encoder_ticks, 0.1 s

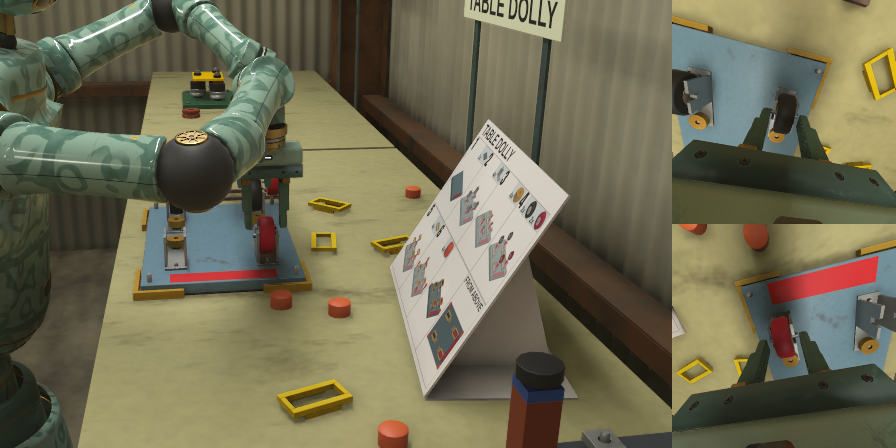R joints 103 28 -78 102 -134 125 119, 514 -100 87, 1 1 -100, -100 -1 -1, 43. L joints 134 27 -118 103 137 -86 1, 516 119 88, 0 0 -100, 100 -1 0, 38. Torso joints 190. Base. Camera 394 -1287 495, 18 93 -33, 98 -19 2
3223,2371,1158,3211,524,3471,3406,43,3576,2357,708,3220,3610,1072,2055,38,190,0,0,2048

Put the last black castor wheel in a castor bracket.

3224,2369,1156,3209,524,3473,3406,58,3576,2357,708,3220,3611,1072,2054,38,190,0,0,2048
